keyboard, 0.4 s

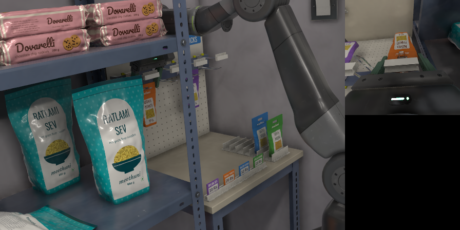R -113 253 1267, -27 92 27, -72 0 -70, 83. Base. Camera 547, -3 27 96, 99 10 0

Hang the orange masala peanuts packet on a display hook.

> a13 f2 w13 x2
